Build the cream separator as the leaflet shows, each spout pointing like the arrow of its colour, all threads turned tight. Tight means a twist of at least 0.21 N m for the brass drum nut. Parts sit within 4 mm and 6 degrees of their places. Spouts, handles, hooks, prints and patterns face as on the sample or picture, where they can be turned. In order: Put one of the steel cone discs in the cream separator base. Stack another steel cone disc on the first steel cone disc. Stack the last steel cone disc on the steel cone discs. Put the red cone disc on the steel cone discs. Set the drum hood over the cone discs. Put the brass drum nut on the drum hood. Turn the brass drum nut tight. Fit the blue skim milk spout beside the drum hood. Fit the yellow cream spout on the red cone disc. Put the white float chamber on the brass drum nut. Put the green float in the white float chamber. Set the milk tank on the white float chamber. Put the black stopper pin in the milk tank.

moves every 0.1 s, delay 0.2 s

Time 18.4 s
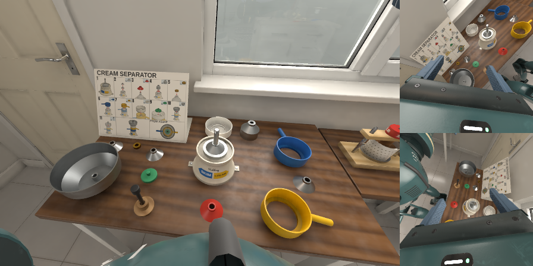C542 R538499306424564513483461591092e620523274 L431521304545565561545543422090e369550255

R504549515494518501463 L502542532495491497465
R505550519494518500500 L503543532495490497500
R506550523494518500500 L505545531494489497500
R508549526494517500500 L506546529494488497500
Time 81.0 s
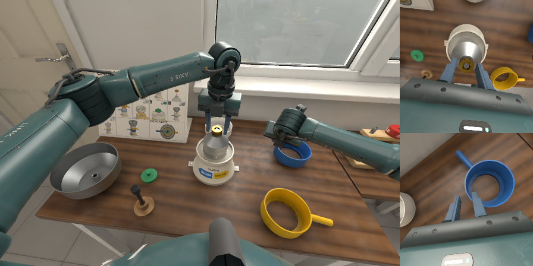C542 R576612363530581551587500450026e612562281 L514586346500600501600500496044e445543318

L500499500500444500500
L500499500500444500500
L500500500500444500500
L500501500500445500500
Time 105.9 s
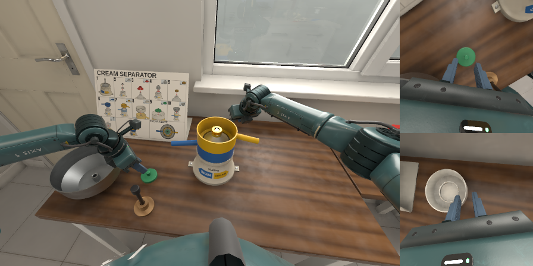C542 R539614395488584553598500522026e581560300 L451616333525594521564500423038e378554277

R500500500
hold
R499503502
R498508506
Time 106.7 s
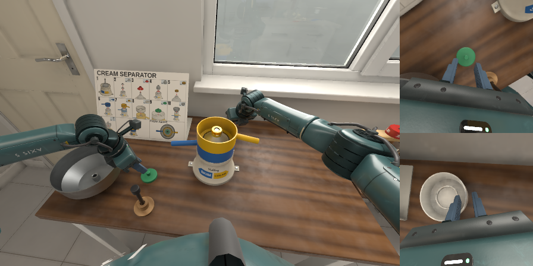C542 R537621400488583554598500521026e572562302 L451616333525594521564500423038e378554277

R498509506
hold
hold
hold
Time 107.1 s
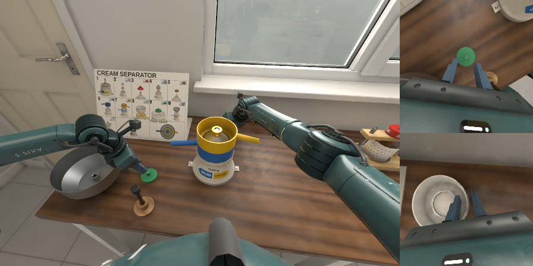C542 R536625403488583554598500522026e562563303 L451616333525594521564500423038e378554277

R500500500500500500474
hold
hold
hold
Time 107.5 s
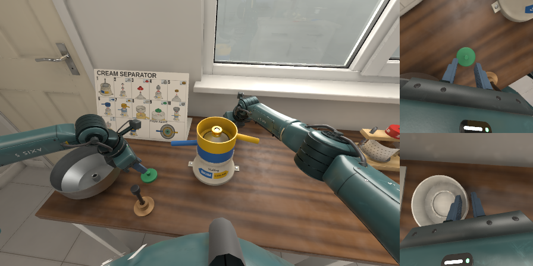C542 R536625403488583554598500522014e562563303 L451616333525594521564500423038e378554277

hold
hold
R500496500
R500489499
R499476496
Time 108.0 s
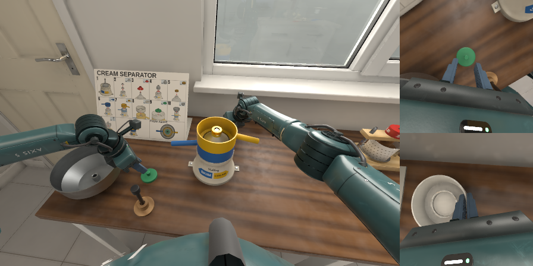C542 R536625403488583554598500522005e563563303 L451616333525594521564500423038e378554277

R499463490
R497454484500499500500
R496452479500498501500
R495451478500497501500
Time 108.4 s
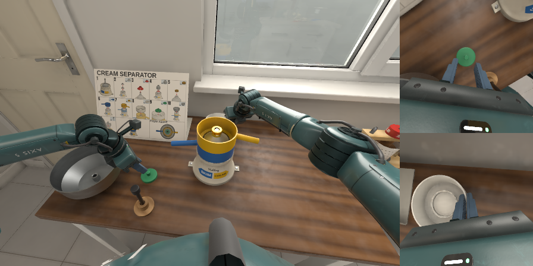C542 R536614400488583554598499522005e576558302 L451616333525594521564500423038e378554277

R495451479500497500500
R495449483499497500500
R496448487499497501500
R496448491500497501500
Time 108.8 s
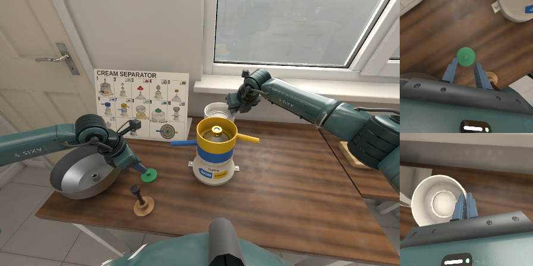C542 R534593391486583554597499526005e586549300 L451616333525594521564500423038e377554277

R497450493500497500500
R496458485500497500500
R494470469500497501500
R493485456500497501500
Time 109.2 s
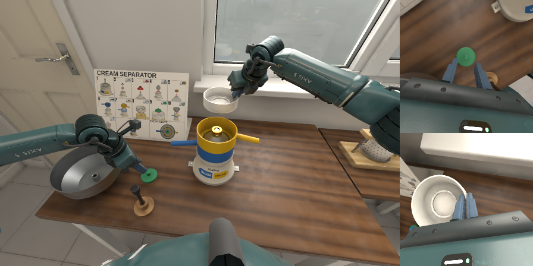C542 R533572387484583553595499530005e589540300 L451616333525594521564500423038e378554277

R492496450500497500500
R491504450499497500500e524500486
R491509451499498500500
R493511459499498500500
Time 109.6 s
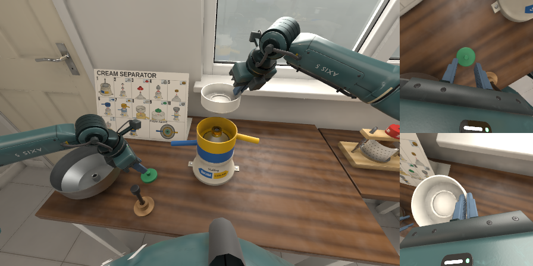C542 R530567368481583553594499534005e600539294 L451616333526594521564500423038e377554277

R496513473
R498510488
R499506496
hold
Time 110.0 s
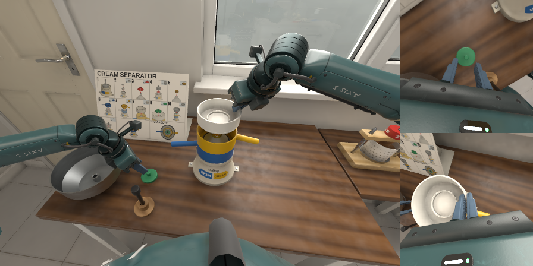C542 R527572354480583552593499536005e604541291 L451616333525594521564500423038e378554277

hold
R500499500500500501500
R499501499 L501504501
R499504498 L503511503
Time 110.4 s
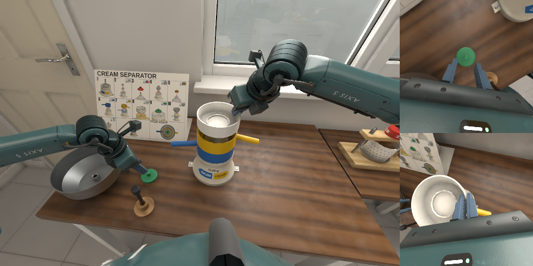C542 R527573353480583552593500536005e604542291 L451616333525594521564500423038e378554277

R499508498 L506520504500499499500
R500509499 L508527505
R500510500 L508527506
R500509500 L506520505
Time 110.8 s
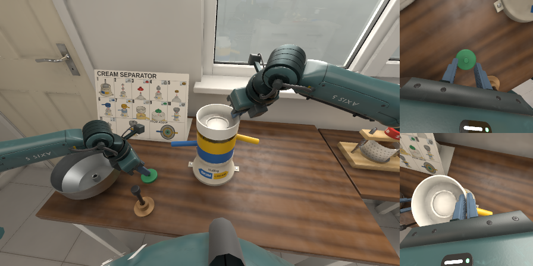C542 R527575353480583552593500536005e605543291 L453624335526594521564500423038e380558279

R500507500 L503512502
R500503500
hold
hold
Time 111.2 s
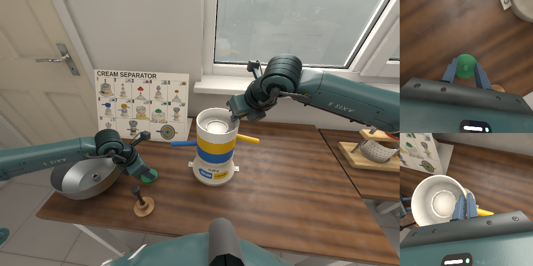C542 R527578353480583552593500536005e605545291 L455630336526594522564500423038e382561281

L500500500500500500462
hold
hold
hold
hold
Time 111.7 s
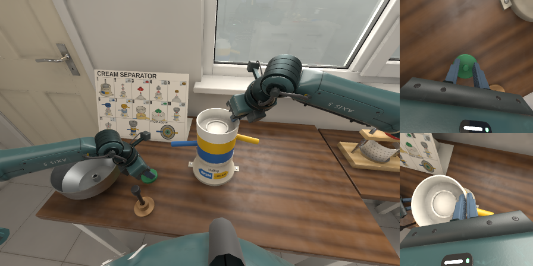C542 R527578353480583552593500536005e605545291 L455630336526594522564500423021e382561281

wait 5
R500501500
hold
hold
R500501500500500500513
hold
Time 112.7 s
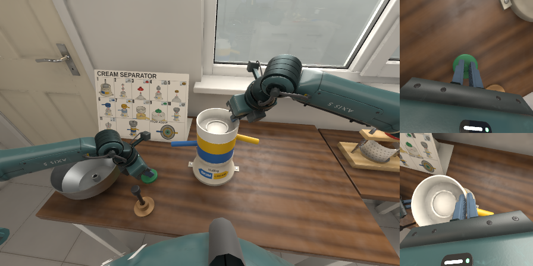C542 R527578353480583552593500536005e605545291 L455630336526594522564500423013e382561281

hold
R500500500
R501496497 L500495501
R503489493 L500486502
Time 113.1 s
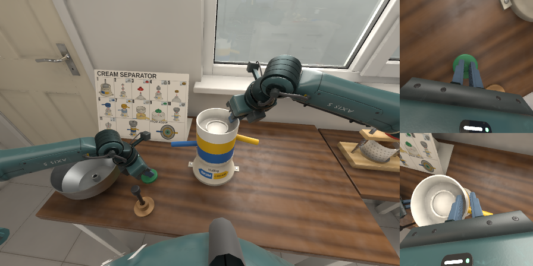C542 R527579353480583552593500536018e605545291 L455630336526594522564500423013e382561281

R503481488500500500528 L502473506
R502476483 L505460512
R493476477500498500500 L509452518
R478481469500495500500 L512449521
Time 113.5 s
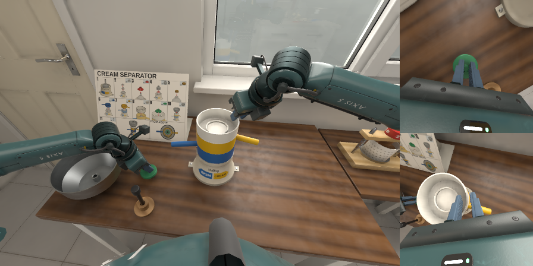C542 R528572348480583552593500536029e607542290 L456619339526594522564500423013e382558282

R463488464500493500500e485488511 L515449520500501500500e513485522
R456494463500491500500 L517448517
R454500464501490500500 L520447511500501500500
R452506466501489501500 L523447506500501500500
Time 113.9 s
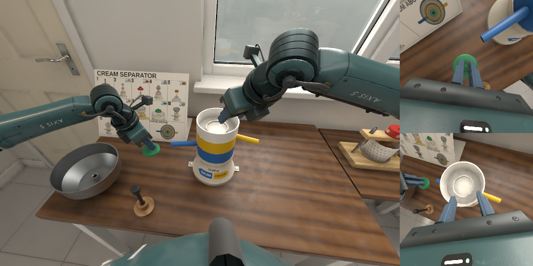C542 R515565334475583550589500545046e601536293 L462597347526594521563500423013e387551291

R452514469500488501500 L526449501
R452520472500488501500 L530452498500501500500
R453524473500488501500 L537458497
R454526473500487501500 L545466497500501500500
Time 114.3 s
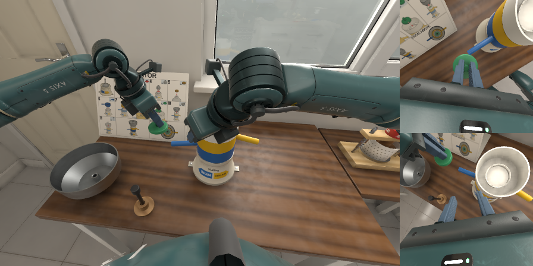C542 R495570320466582546581500559046e588538300 L472575348527594521562500422013e395544300

R454527473501488501500 L551476498501502500500
R455528474501489501500 L555485499
R456529476501490500500e461513506 L557493500e547488520
R458532481500490500500e462513503 L557500500500501500500
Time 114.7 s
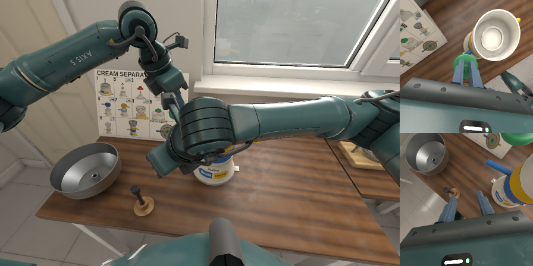C542 R475582308458582540569500572046e571544305 L493564347527594521561500420012e413538311

R465530489500492501500 L549506501
R477524497500495501500 L535513501
R489514502 L519517501
R496506502 L507520500
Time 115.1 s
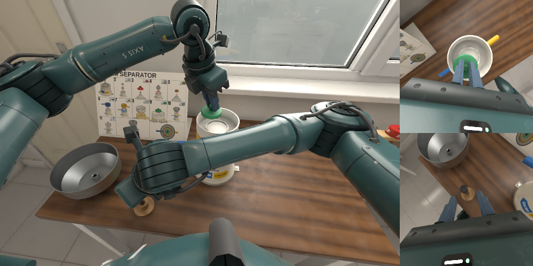C542 R461594303454581535560500580046e559550305 L513566347526594520560500420012e430536317

L501516500
L500508499
hold
hold
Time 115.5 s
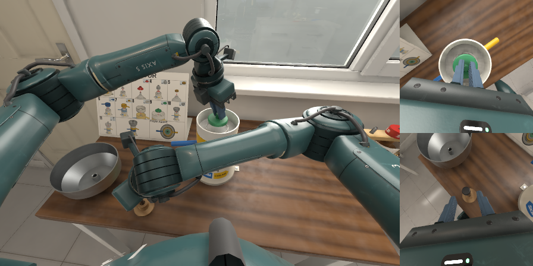C542 R460596303453581535560500580046e558551305 L515572347527594520560500420012e431539317

hold
L499504501
L499507501
L500510500
L500510500
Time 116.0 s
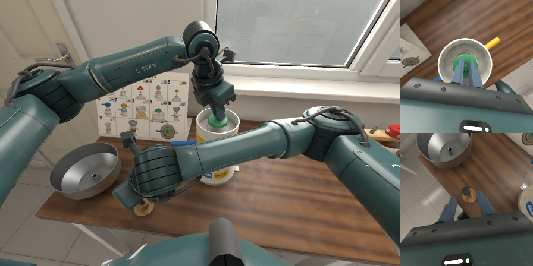C542 R460595303453581535560500580046e558551305 L515574347527594520560500420012e430540317

L500510500
L500509500
hold
L500502500
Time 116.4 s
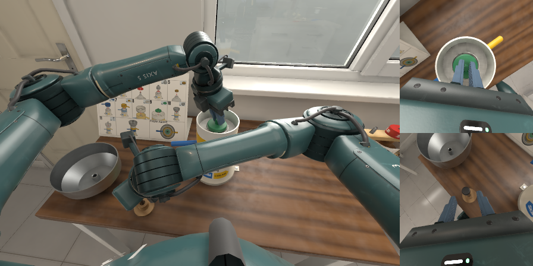C542 R460595303453581535560500580046e558551305 L515578347527594520560500420012e430542317

hold
hold
L500500500500500500518
hold
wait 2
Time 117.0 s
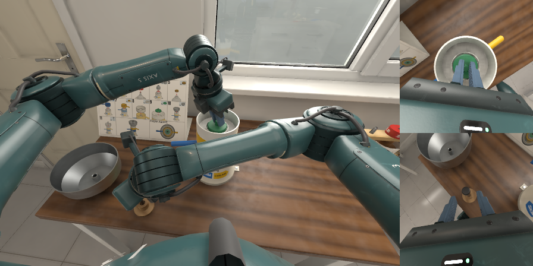C542 R460595303453581535560500580046e558551305 L515578347527594520560500420017e430543317

hold
hold
L499496499
L497489498
L494481496
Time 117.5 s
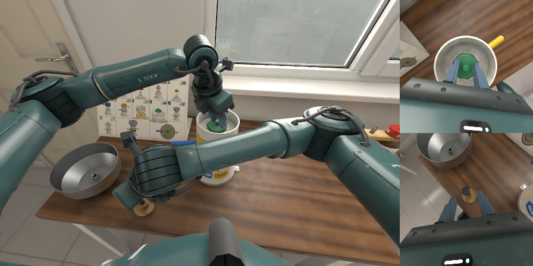C542 R460595303453581535560500580046e558551305 L515578347527594520560500420031e430542317

L491476494
L480477493500499501497
L465483493500497502500
L452491494500495503500
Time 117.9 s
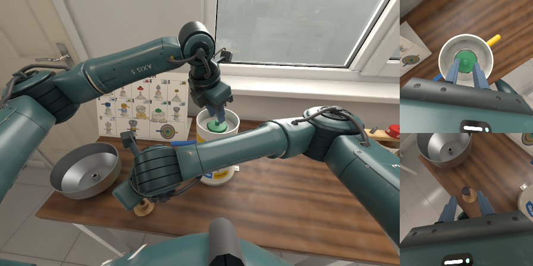C542 R460595303453581535560500580046e558551305 L512570345527594521560500420031e426538316

L446498497501493504500
L445503501502491504500
L445508506502489503500
L447514510503487502500
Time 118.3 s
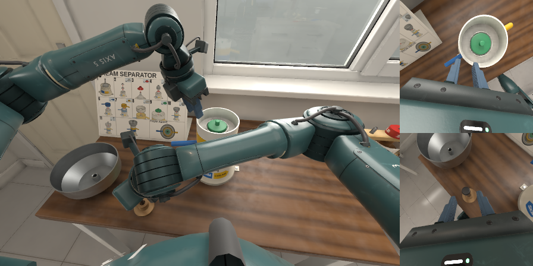C542 R460595303453581535560500580046e558551305 L492567343521595524566504425028e409538310

L449520513504485500500
L451524513504484499500
L451525509505485497500
L451524503505487496500
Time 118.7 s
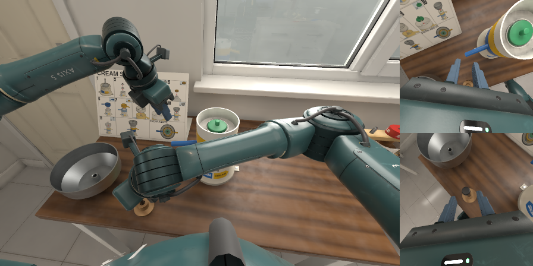C542 R460595303453581535560500580046e558551305 L469573347514594532580508441028e394542299

L450520496504489495500
L449516491503490495500
L449514487503491495500
L449513485503492495500
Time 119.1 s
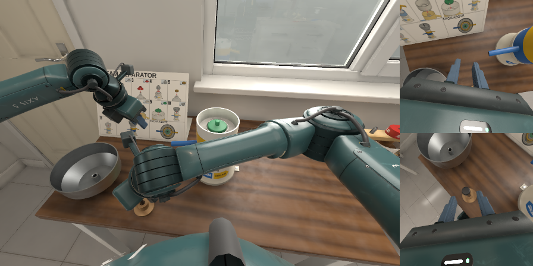C542 R460595303453581535560500580046e558551305 L448583348513590541590506457028e379545281

L449512484502492495500
L449511483502493495500
L449510482502493495500
L449509481501493495500
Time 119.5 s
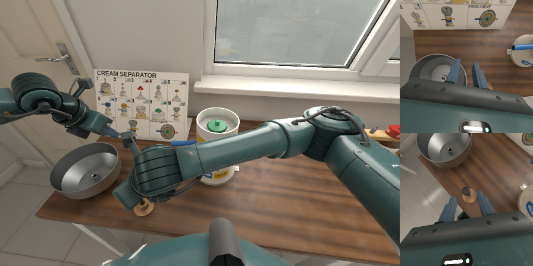C542 R460595303453581535560500580046e558551305 L427588341514588546595501468028e369542256

L449509481501494496500e497489451
L449510481501494496500e501491456
L450511482502494496500
L451515484501494497500
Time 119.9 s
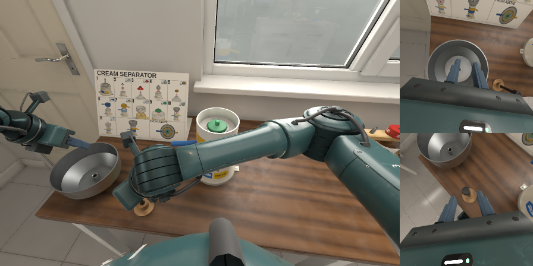C542 R460595303453581535560500580046e558551305 L405592333516585549597495477028e368536235

L453519488501494498500
L463521494501495498500
L479520501
L492514504500498500500
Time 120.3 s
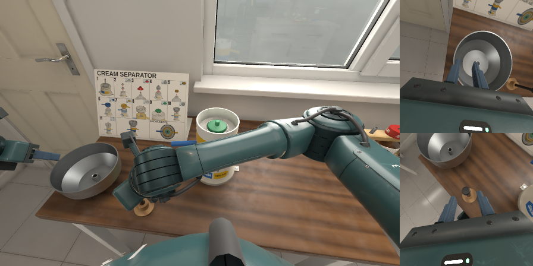C542 R460596303453581535560500580046e558551305 L385599327515584553599491486028e369533226

L498506503500499500500
L500501501
R500500500
hold
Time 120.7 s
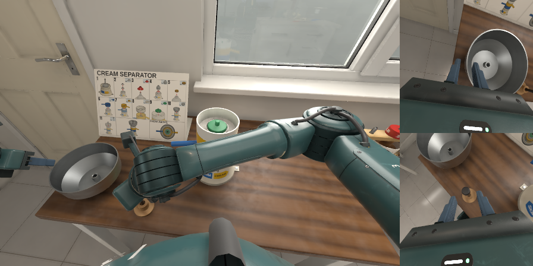C542 R460596303453581535560500580046e558551305 L381604328515583554599490488028e369534228

L501503502
L503509506
L504517511499500500500
L505523515
L505523515
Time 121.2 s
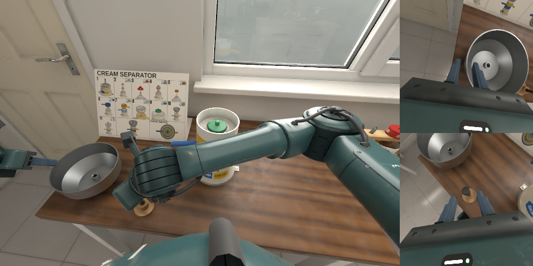C542 R460596303453581535560500580046e558551305 L382606330515583553599490488028e368535232

L504518511
L502510506
hold
hold
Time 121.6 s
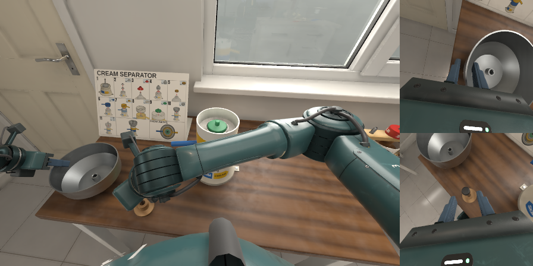C542 R460596303453581535560500580046e558551305 L384615335515584553599490488028e368537239

L500500500500500501473
hold
L500500500500500500500
hold
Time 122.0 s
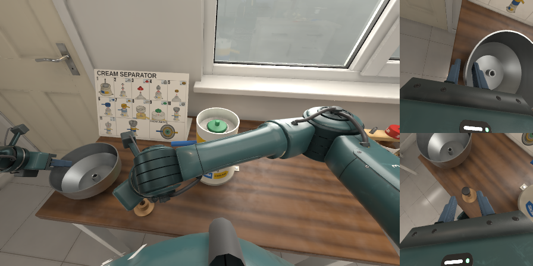C542 R460596303453581535560500580046e558551305 L384615336514584553599490488019e368537239

hold
hold
L500499500
L501492500
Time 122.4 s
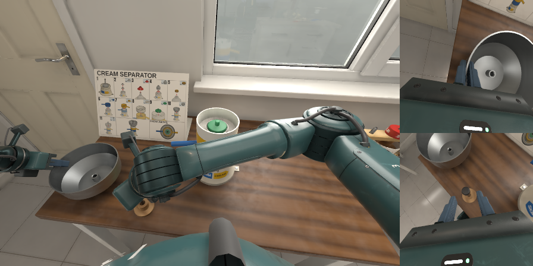C542 R460596303453581535560500580046e558551305 L384615336515584553599490489006e368537239

L505482502
L515469505
L526460508e500503499
L534459510500501499500
